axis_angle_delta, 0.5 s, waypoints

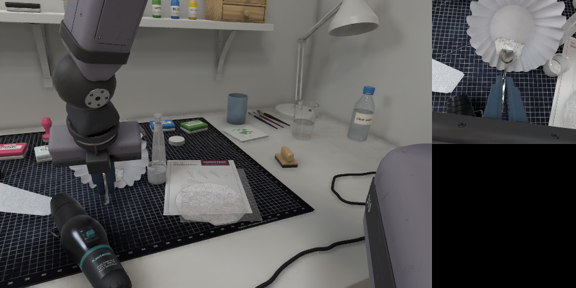R 571 -194 36, 31 -41 -86, -79 -62 1, 6. Camera 209 214 356, 30 -87 -40, -93 -35 5

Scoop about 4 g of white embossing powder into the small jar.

position: -0.1 0.3 0.5; rotation: -0.77 -0.64 0.01 12.3; gripper: 0.0
